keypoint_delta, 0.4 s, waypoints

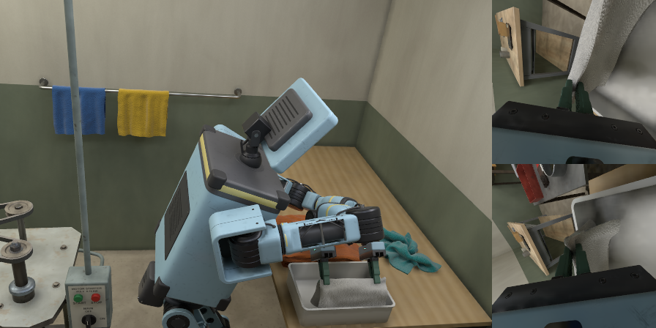R 376 1030 1146, 14 67 -73, -12 74 66, 9. L 550 1026 1167, 12 66 -74, -10 75 66, 8. Base. Camera 1981, 5 47 88, 99 -11 0

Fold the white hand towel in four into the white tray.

R504500477500496497502491489 L504499476502490492501496499 B500500500
